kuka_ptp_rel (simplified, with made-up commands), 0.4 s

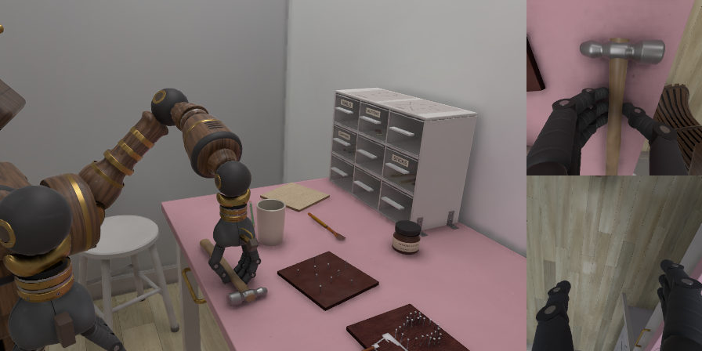R joints 112 -21 5 9 -115 -67, 665 14 134, 0 0 -100, 0 100 0, 126, tips 0 -75 145, 23 74 147, 0 74 147, -23 74 147. L joints -8 136 106 -47 70 -93, 464 438 19, 0 -1 -100, -25 -97 1, 17, tips 0 20 146, 23 -17 147, 0 -15 147, -23 -15 147. Torso joints 413. Camera 1153 -85 584, -70 62 -35, 66 75 1

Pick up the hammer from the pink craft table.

R: PTP_REL {A1 2.87, A2 0.14, A3 -5.32, A4 0.89, A5 2.64, A6 -0.43}
L: PTP_REL {A1 0.67, A2 0.66, A3 -0.32, A4 0.81, A5 0.69, A6 -0.40}
L: GRIP(0.5)
L: SET_thumb({thumb_x 0.0, thumb_y -28.6, thumb_z -17.7})
L: SET_index({index_x 0.0, index_y 18.4, index_z -7.3})
L: SET_middle({middle_x 0.0, middle_y 17.2, middle_z -7.9})
L: SET_ring({ring_x 0.0, ring_y 14.4, ring_z -7.0})
